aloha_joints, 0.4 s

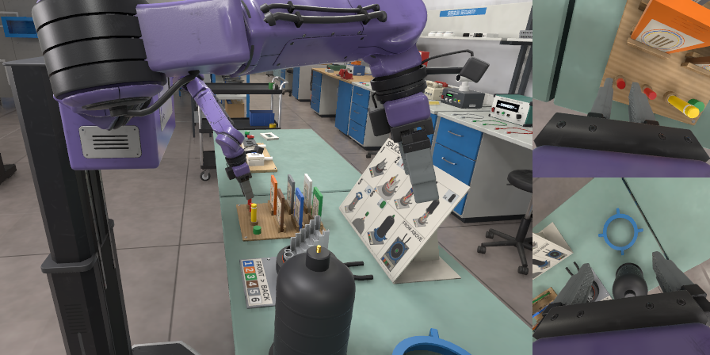R joints 143 72 45 104 63 95 19, 532 -416 395, 32 -12 -94, -35 -94 0, 94. L joints 54 76 78 131 11 72 67, 343 278 59, 28 6 -96, 20 -98 0, 28. Torso joints 840. Base. Camera 250 -860 583, 13 92 -38, 99 -13 2
[0.950, 1.333, 1.364, 2.291, 0.190, 1.250, 1.161, 0.30, 2.499, 1.251, 0.791, 1.811, 1.095, 1.656, 0.332, 1.00, 0.840, 0.000, 0.000, 0.000]

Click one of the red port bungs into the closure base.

[0.863, 1.291, 1.401, 2.226, 0.152, 1.213, 1.191, 0.30, 2.499, 1.252, 0.791, 1.812, 1.094, 1.656, 0.332, 1.00, 0.840, 0.000, 0.000, -0.001]
